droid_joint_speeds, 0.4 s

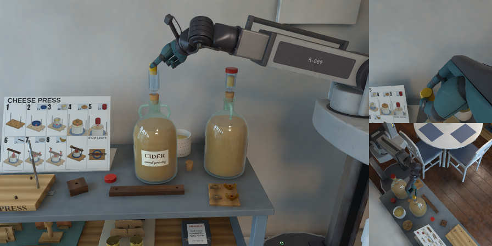R joints -5 103 63 127 73 -54, 713 -100 431, 75 -17 -64, -21 -98 2, 5, tips 15 29 122, 15 66 123, 7 33 76, -8 29 69, -17 31 61. Torso joints 688. Base. Camera 672 882 618, -6 -92 -38, -100 6 1

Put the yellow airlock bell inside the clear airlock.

[0.00, -0.04, -0.004, -0.01, -0.02, 0.03, 1.00, 0.000, 0.000, 0.000, 0.000, 0.000, 0.000, 0.000, 0.000, 0.000, 0.000, 0.000, 0.000, 0.000, 0.000, 0.000, 0.000, 0.000, 0.000, 0.000]
